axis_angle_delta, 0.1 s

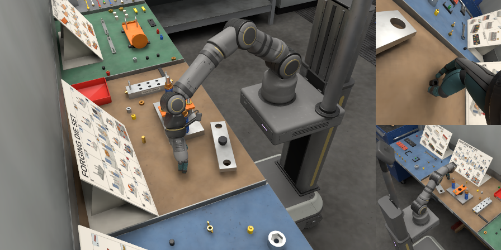R 536 215 15, -5 -16 -99, 25 95 -17, 16, tips 13 19 104, 13 60 105, 6 37 60. Base. Camera 707 864 825, -21 -70 -69, -94 34 -5

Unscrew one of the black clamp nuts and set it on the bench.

position: 0.0 0.0 2.8; rotation: -0.04 0.04 -1.00 2.0; gripper: 1.8; thumb: 0.0 0.0 0.0; index: 0.0 0.5 0.1; middle: 0.0 0.0 0.1
base: 0.0 0.0 0.0
